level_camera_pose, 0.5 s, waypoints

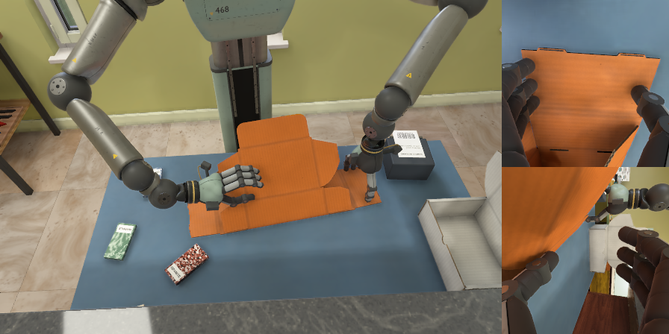R -39 748 546, 95 25 21, 24 -97 5, 64, tips 0 -39 145, 23 43 146, 0 43 146, -23 43 146. L 286 838 627, 0 100 0, 16 0 -99, 103, tips 0 61 145, 23 -60 146, 0 -60 147, -23 -60 147. Base. Camera 858, -4 77 64, 100 6 0
R490687386595525521524403505064t500500500i500500500m500500500r500500500 L572710407500600500516500401103t500500500i500500500m500500500r500500500 B500500500

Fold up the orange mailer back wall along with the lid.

R491690385593529521529404506077t500487500 L571713407501600502517501401108t500506499r500502501
